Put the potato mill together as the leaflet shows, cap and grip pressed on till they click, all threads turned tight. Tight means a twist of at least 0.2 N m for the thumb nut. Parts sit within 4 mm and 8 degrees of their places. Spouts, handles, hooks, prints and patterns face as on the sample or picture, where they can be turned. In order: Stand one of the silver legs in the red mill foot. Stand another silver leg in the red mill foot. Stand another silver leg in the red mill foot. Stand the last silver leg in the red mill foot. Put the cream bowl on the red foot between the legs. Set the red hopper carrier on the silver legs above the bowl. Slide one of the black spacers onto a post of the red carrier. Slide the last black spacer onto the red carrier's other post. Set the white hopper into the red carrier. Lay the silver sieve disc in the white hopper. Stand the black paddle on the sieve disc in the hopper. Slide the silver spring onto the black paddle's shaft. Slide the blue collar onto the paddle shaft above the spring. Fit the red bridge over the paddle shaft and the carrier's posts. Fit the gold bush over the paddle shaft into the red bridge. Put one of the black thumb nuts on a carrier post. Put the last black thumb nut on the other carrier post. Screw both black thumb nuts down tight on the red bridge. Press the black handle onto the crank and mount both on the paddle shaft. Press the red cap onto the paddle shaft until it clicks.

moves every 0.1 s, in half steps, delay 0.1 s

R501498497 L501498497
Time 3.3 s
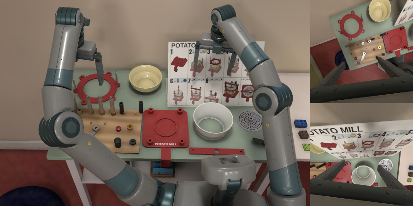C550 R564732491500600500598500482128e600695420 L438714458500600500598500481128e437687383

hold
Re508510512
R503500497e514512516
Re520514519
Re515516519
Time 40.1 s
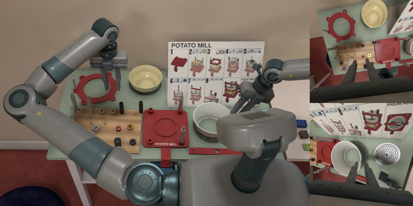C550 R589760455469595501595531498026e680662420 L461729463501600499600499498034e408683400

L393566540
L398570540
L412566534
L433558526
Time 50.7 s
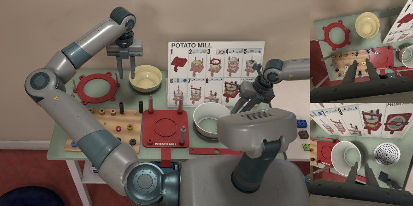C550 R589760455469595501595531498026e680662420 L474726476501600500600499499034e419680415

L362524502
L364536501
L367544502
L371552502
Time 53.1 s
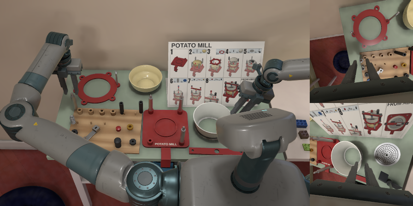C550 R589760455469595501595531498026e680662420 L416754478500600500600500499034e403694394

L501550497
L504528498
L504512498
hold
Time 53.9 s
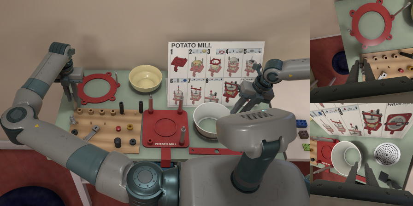C550 R589760455469595501595531498026e680662420 L416765478500600500600500498017e403697394

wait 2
L503476497
L508452494
L530422484e500472496
L556408472
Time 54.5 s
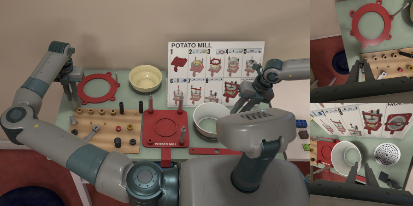C550 R589760455469595501595531498026e680662420 L416762478500600500600500498016e403696394

L583412455
L604428444
L618452437
L626470434
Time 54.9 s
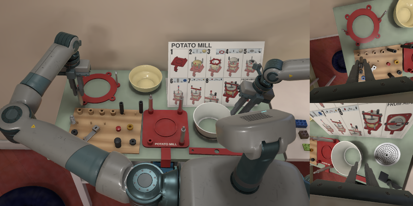C550 R589760455469595501595531499026e680662419 L428748472499600500600501498016e402692391

L629484430
L633494430e506492513
L632502428e509492520
L633508430e517490532
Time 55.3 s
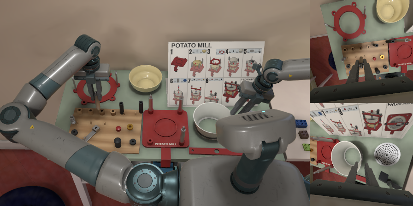C550 R589760455469595501595531498026e680662419 L448745461499600501600501498016e402691391

L631514431
L631518431
L631522431
L630526429
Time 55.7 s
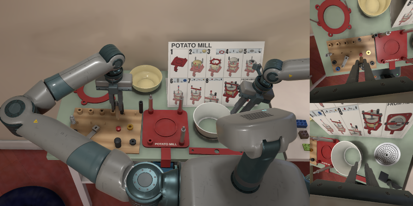C550 R589761455469595500595531498026e680662420 L470747450499600500600501498016e405689397

L627532431
L620536436e555502576
L601538447
L577536461
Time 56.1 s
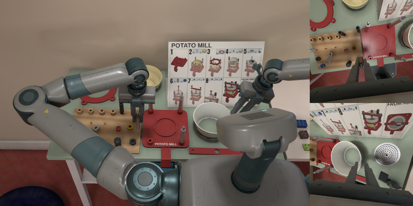C550 R589760455469595501595531498026e680662420 L490752439499600500600501498016e412690408

L546524475
hold
hold
hold
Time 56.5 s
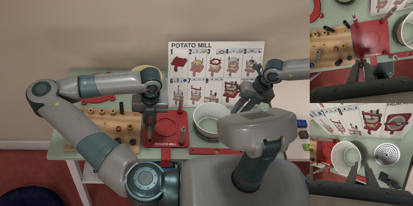C550 R589760455469595501595531498026e680662420 L500757434500600500600500498016e418691415

hold
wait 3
L499500498
hold
hold
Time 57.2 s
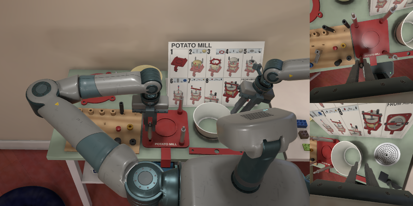C550 R589760455469595501595531498026e680662420 L500757434500600500600500498016e418691415

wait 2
L501502497
L501506497
L501510497
L502510499
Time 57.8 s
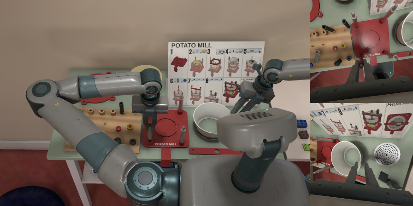C550 R589760455469595501595531498026e680662420 L500758434500600500600500498016e418691415

L502510499
L502510499
L501512497
L501512497
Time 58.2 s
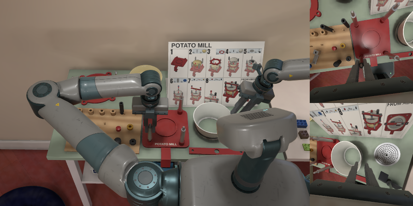C550 R589760455469595501595531498026e680662420 L500760434500600500600500498016e418693415

L499512498
L499510498
L499510498
L501510497
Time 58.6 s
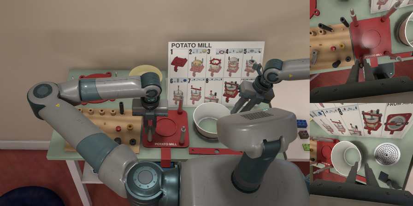C550 R589760455469595501595531498026e680662420 L500762434500600500600500498016e418694415

hold
hold
hold
hold
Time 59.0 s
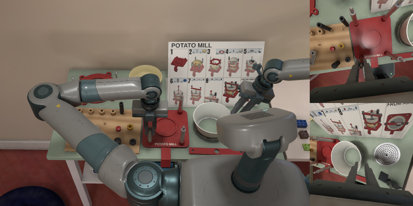C550 R589760455469595501595531498026e680662420 L500764434500600500600500498016e418695415

L500500500500500500518
hold
hold
L501498497
L501486497
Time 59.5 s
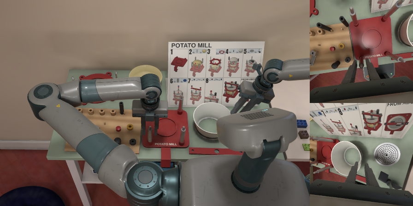C550 R589760455469595501595531498026e680662420 L500764434500600500600500498034e418695415

L501468497
L500438500
L498408505
L495386518
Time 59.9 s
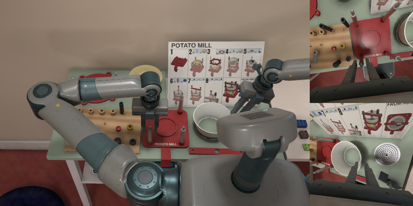C550 R589760455469595501595531498026e680662420 L500760434500600500600500498034e418693415

L491376533e503438497
L483384554501500497500e504444494
L475400575500500496500
L469424596500500491500
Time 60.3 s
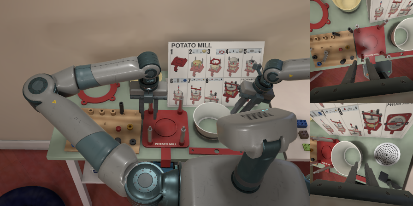C550 R589760455469595501595531498026e680662420 L499740439500600500600500498034e418683414

L463450612500500491500
L460480619499500489497
L460502624501500488500
L460522624501500488500
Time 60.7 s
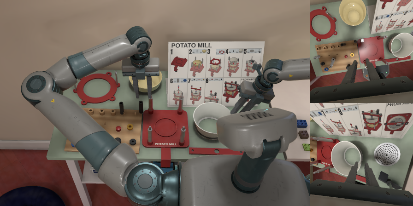C550 R589760455469595501595531498026e680662420 L493730457506600499600494498031e418681414

L460534624503500488500e517524523
L460546619503498488500
L460552619504498489500
L463560616502498490500
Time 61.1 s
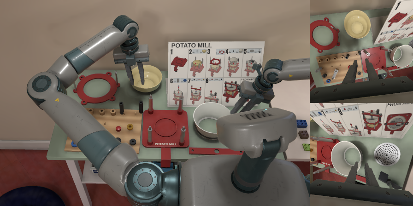C550 R589760455469595501595531498026e680662420 L487735478514599499599486498031e421685417

L463564616502500490500
L463570612502500490500
L464574609503500492500
L466578604503500492500e560538549
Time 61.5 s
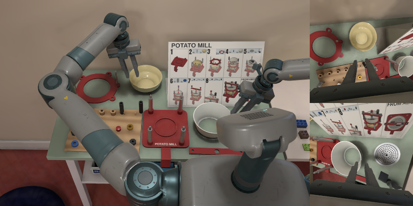C550 R589760455469595501595531498026e680662419 L480745497521598498598479499031e427691424

L469580600504498494500e570536556
L473578585
L479568565504498498500
L486550542
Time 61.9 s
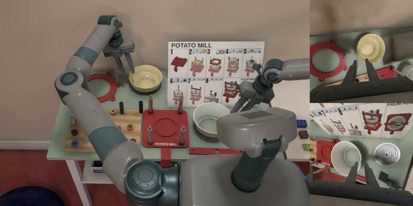C550 R589760455469595501595531498026e680661420 L475758514526597499597474499031e437697432

L493528519503500501500
L498512505
hold
hold
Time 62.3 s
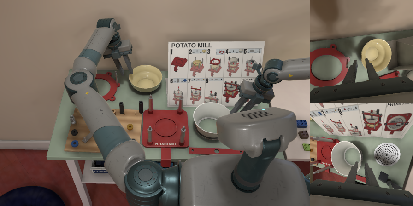C550 R589760455469595501595531498026e680661420 L473764520526597500597474499031e442700435

hold
L507518501
L512534503
L516546501
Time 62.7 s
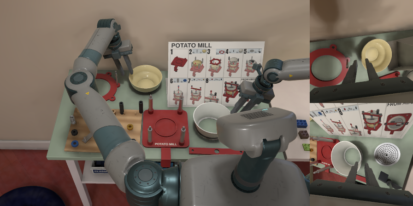C550 R589760455469595501595531498026e680661420 L473765520526597500597474499031e442701435

L514544498
L510530498
L505514498
hold
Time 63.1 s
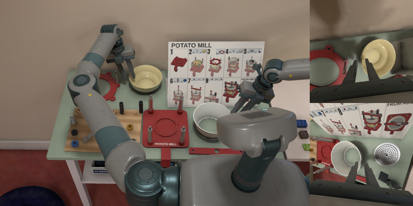C550 R589760455469595501595531498026e680661420 L475772521526597500597474499031e444705436

L501500497500500500469
L501498497
hold
hold
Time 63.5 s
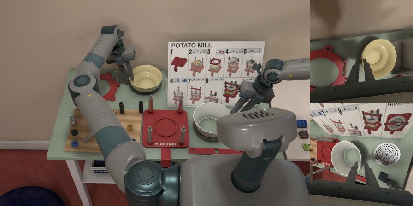C550 R589760455469595501595531498026e680661420 L476773521526597500597474499003e444705436

hold
hold
L500476496
L501452493
Re499504503 L501414484e489458496
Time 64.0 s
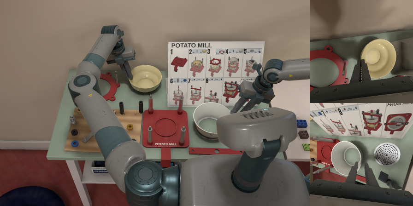C550 R589760455469595501595531498026e680661420 L475773520525597500597475499003e444705436

L502386471e476448487
Re497504503 L502372451e460442474
L503374435e451446465
L505382419e442452454
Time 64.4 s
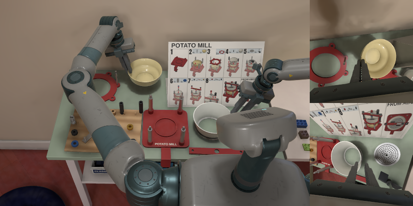C550 R589760455469595501595531498026e680661419 L476757517525597500597475499003e439697433

L509392405e440456451
L515400394
L522412384
L530426378
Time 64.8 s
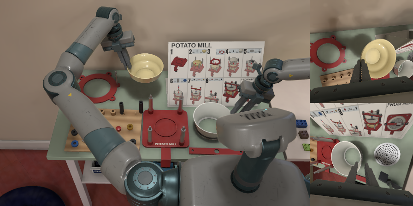C550 R589760455469595501595531498026e680662419 L477739503524597501597476499003e428689424

L537438375
L549458372
L558476372e462494456
L565504378e471500465
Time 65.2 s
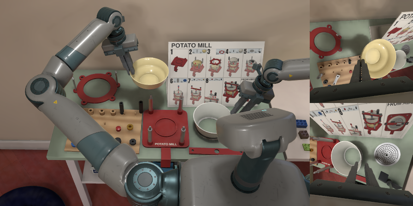C550 R589760455469595501595531498026e680662419 L482729483524597501597476499003e418686415

L568532385
L564566400
L559590418
L547610439
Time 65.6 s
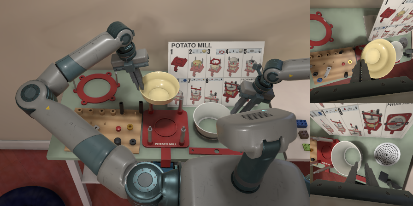C550 R589760455469595501595531498026e680662420 L492733464524597501597476499003e413687409

L534616458
L521604475e497546499
L511582486e500532500
L506548493
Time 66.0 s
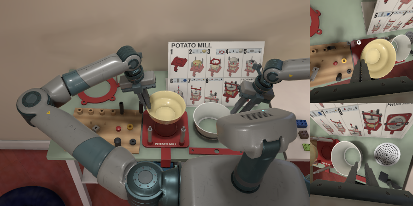C550 R589760455469595501595531498026e680662420 L498752456525597500597475499003e412695408

hold
hold
hold
hold
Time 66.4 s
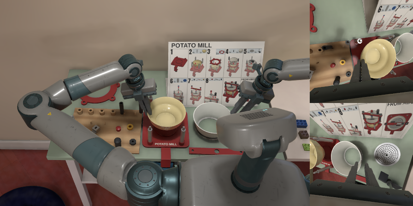C550 R589760455469595501595531498026e680661420 L499758455525597500597475499003e412697408

L497508497
L492522497
L495534498
L502540499
L508538498
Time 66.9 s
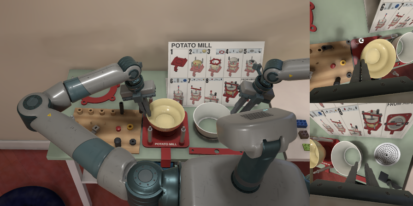C550 R589760455469595501595531498026e680661420 L498761455525597500597475499003e411699407

L510532498
L507518497
hold
hold
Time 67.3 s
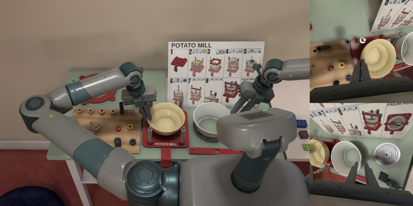C550 R589760455469595501595531498026e680661420 L499768455525597500597475499003e412702408

hold
L504498498
L504500498
L502504499
L501506497
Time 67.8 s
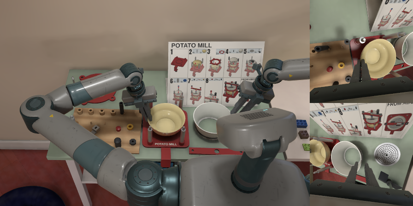C550 R589760455469595501595531498026e680661420 L499769455525597500597475499003e412702408

L501504497
hold
L501498497
hold
hold
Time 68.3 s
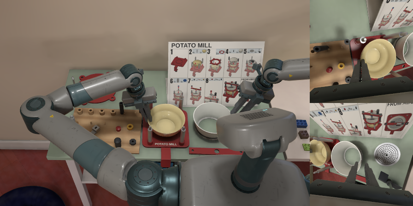C550 R589760455469595501595531498026e680661420 L499770455525597500597475499003e412702408

L501498497500500500527
hold
hold
hold
L499490498
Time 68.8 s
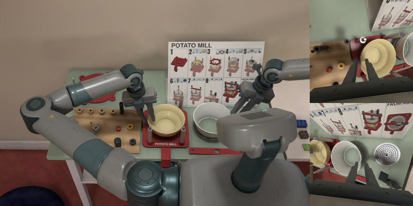C550 R589760455469595501595531498026e680661420 L499770455525597500597475499030e412702408

L495472498
L488458503
L480454514501502502500
L466458536500504504500
